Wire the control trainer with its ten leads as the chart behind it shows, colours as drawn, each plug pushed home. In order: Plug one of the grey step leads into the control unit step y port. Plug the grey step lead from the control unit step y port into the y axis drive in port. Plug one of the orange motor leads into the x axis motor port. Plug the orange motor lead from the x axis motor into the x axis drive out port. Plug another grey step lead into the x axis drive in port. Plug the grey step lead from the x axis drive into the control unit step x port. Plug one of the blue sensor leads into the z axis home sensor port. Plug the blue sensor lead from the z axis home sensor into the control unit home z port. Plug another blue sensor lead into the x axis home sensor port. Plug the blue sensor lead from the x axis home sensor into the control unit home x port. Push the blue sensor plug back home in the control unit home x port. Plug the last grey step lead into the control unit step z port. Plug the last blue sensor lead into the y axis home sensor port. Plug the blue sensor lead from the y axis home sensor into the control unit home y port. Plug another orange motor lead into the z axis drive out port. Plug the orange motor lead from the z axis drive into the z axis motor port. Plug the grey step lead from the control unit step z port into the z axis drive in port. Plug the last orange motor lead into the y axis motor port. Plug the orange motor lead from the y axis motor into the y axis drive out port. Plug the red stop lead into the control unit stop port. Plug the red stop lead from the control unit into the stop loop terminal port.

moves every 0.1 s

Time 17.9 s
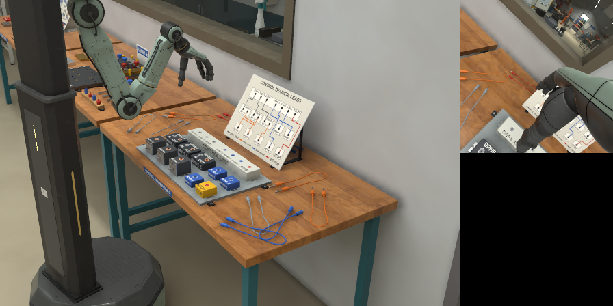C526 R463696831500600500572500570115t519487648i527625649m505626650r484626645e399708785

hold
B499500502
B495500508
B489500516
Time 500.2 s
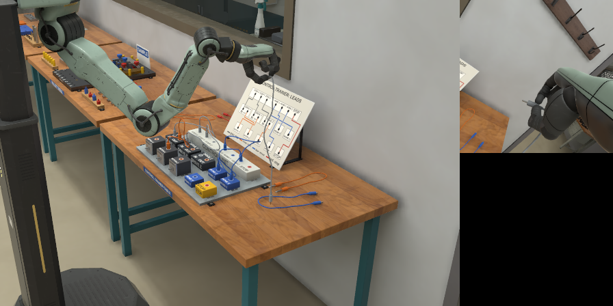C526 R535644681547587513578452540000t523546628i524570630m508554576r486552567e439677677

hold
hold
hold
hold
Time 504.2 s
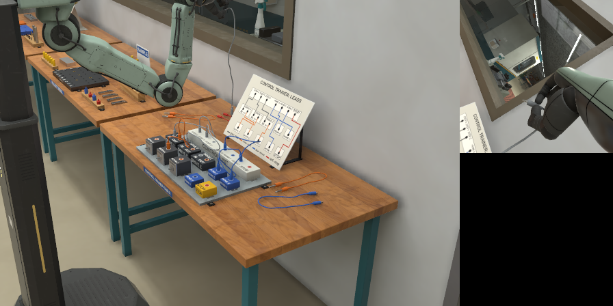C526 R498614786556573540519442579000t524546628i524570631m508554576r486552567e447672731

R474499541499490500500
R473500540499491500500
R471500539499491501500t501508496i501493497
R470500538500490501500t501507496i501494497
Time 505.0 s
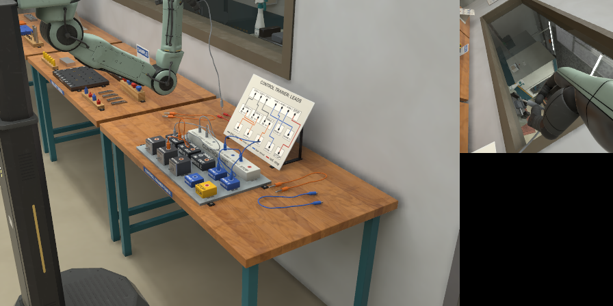C526 R470614820542575552497444583000t524546628i524570631m508554576r486552567e438670755

R463500532499490501500t500508496i501493497
R462500531499490501500t500507496i501494497
R461500529499491500500
R460500528499491500500t501507496
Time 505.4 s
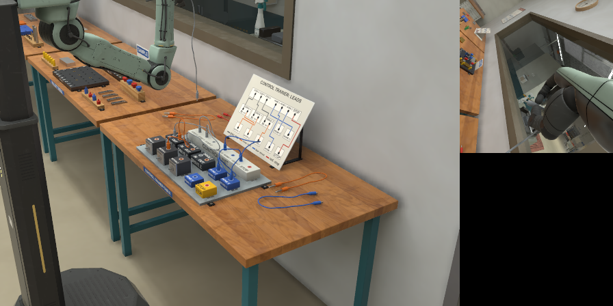C526 R453614834533576556485446583000t524546628i524570631m508554576r486552567e431669765

R460499528499490501500
R460499527498490501500t501508496i501493497
R460500527498490501500
R461500529497490502500t501507496i501494497
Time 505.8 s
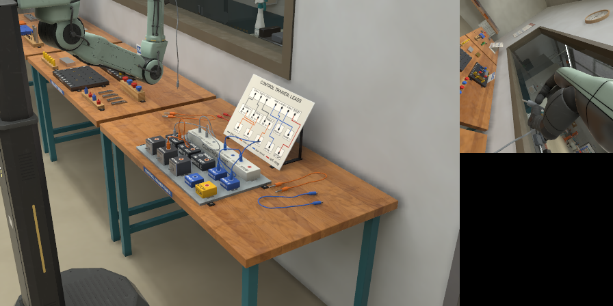C526 R435614846524578558473448581000t524546628i524570631m508554576r486552567e422667775

R464499532495491503500
R467499534494491504500t501509495i502492496
R469501536492491505500t501510494i502491495
R472503537490492506500t501512493i502489494
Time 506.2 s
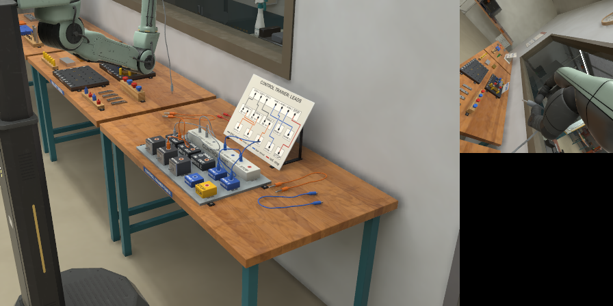C526 R421614859514584553466454582000t524546628i525570631m508554576r486552567e414660786

R475509535489493506500t501513492i502488493
R479517531489494506500t502515491i503486492
R484526524489496506500
R489535517488497506500t502516491i502485492
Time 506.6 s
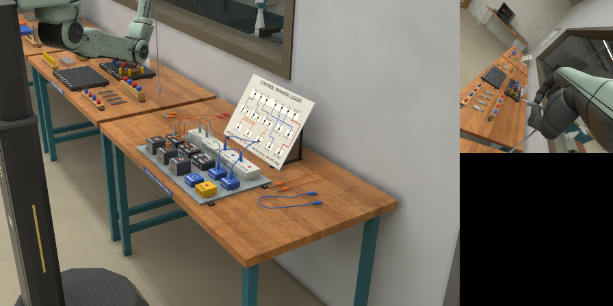C526 R409620873501592538461465585000t524546628i526570631m508554576r486552567e408654793

R494542509488498506500
R497547504489499506500
R499549501489500505500
R501548498489500505500t502514492i502487493
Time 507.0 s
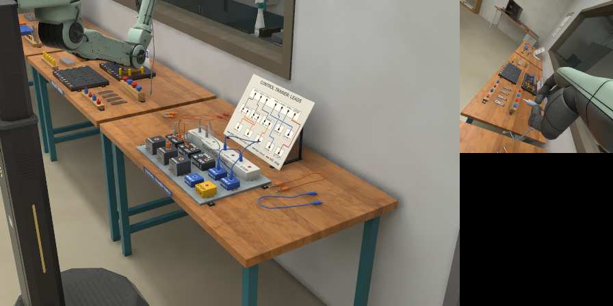C526 R406643876491598518461480590000t524546628i525569631m508554576r486552567e405660792

R504545494490501505500t502516491i502485492
R509543490491502504500t502514492i502487493
R515538484493503502500t502513493i502488494
R519533479496505501500t502508495i502492496m500501499
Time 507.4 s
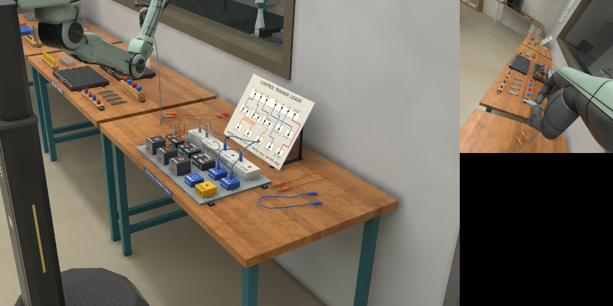C526 R409662871485599505464490593000t523546628i524569631m508554576r486552567e405668786

R523530475498506501500t501507496i501493497
R526529472498506501500
R528529471497506501500
R527530472496507502500m500499501
